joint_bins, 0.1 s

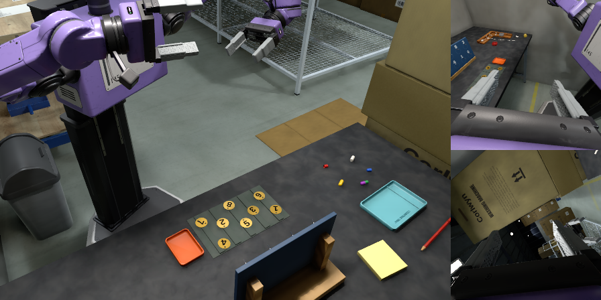R joints 134 76 75 119 -36 -25 -86, 505 -150 1316, 58 81 -1, -29 20 -94, 94. L joints 150 58 31 108 28 -77 101, 441 142 1139, -14 -92 -37, -97 21 -14, 94. Torso joints 719. Camera 904 -635 1554, -42 63 -65, 83 56 1

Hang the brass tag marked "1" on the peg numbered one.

122 119 127 122 135 149 165 255 128 128 128 128 128 128 128 255 128
